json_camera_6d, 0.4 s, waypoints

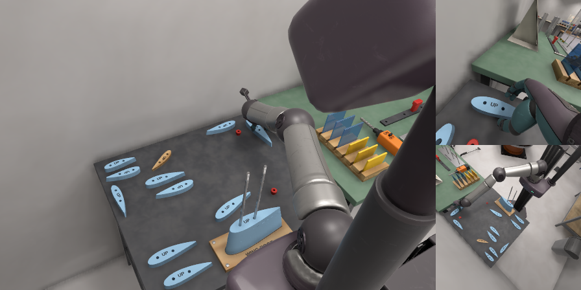R 176 -75 1497, -19 44 88, 89 -29 34, 50, tips 15 14 124, 23 79 126, 6 79 125, -10 40 66, -22 39 59. Base. Camera 1041, 4 -71 -71
{"arm": {"position": [0.176, -0.075, 1.497], "rotation": [-0.403, -0.850, 0.339, 0.894, -0.287, 0.344], "gripper": 0.050, "thumb": [0.015, 0.014, 0.124], "index": [0.023, 0.079, 0.126], "middle": [0.006, 0.079, 0.125], "ring": [-0.010, 0.040, 0.066], "little": [-0.022, 0.039, 0.059]}, "base": [0.000, 0.000, 0.000]}

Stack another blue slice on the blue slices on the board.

{"arm": {"position": [0.177, -0.061, 1.514], "rotation": [-0.425, -0.842, 0.331, 0.882, -0.304, 0.360], "gripper": 0.039, "thumb": [0.015, 0.019, 0.124], "index": [0.023, 0.077, 0.126], "middle": [0.006, 0.076, 0.125], "ring": [-0.011, 0.040, 0.066], "little": [-0.021, 0.039, 0.058]}, "base": [0.000, 0.000, 0.000]}
